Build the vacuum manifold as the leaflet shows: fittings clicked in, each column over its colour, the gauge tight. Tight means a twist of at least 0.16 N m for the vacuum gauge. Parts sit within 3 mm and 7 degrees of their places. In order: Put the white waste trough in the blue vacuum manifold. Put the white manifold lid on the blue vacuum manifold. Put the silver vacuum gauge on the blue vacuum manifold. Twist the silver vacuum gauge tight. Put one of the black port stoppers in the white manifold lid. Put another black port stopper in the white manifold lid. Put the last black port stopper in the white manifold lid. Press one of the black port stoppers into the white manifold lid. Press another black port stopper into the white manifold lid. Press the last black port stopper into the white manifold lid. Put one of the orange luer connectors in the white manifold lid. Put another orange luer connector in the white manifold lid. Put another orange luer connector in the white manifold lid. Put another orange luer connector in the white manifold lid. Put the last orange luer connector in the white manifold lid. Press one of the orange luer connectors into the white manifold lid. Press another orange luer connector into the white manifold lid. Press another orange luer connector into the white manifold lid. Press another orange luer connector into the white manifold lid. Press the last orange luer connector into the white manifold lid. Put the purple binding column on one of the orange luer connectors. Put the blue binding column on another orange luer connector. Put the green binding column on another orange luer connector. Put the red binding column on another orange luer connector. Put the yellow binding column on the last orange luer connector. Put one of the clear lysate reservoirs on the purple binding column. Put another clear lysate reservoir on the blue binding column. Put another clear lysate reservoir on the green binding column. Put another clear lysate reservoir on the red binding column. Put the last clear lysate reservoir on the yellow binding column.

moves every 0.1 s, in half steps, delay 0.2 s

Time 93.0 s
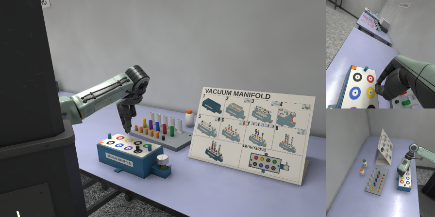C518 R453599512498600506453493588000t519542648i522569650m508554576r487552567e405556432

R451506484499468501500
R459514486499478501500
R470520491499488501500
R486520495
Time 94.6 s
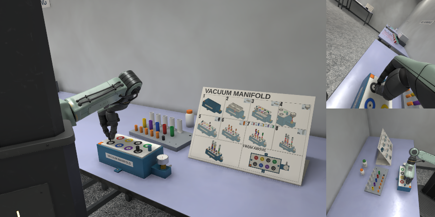C518 R439604507495600504430494571000t520542648i522569650m508554576r487552567e402556431

R500510500
R500510500
R500508500
hold
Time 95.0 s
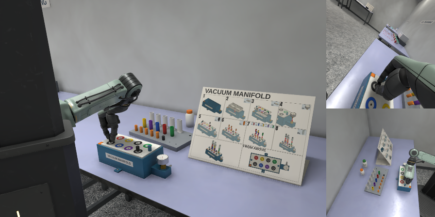C518 R440607507496600505430494571000t520542648i522569650m508554576r487552567e402556431

R500502500
hold
hold
Rt503511497i502489497
R500502500t501504499i501496499
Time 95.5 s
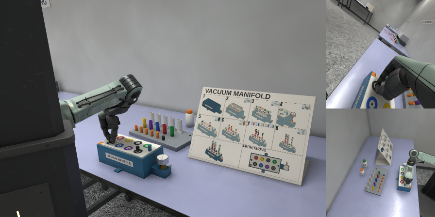C518 R440607507496600505430494571000t520542648i522569650m508554576r487552567e402556430

Rt500499500i500500499
R500500500i500500499
Rt500499500i500501500
R499498501
